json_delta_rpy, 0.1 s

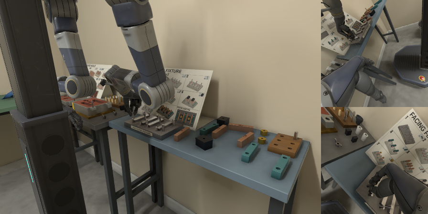R 314 128 886, -2 -5 -100, 96 27 -3, 2, tips 16 36 124, 24 50 126, 6 55 125, -10 43 56, -22 42 51. L 53 322 837, 0 0 -100, -70 71 0, 96, tips 15 12 123, 21 -106 124, 4 -106 125, -13 -107 122, -28 -104 102. Base. Camera -251 -640 1203, 68 67 -30, 69 -72 -4

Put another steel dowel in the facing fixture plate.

{"right": {"position": {"x": -0.4, "y": -0.3, "z": -2.8}, "grip": 0.00}}
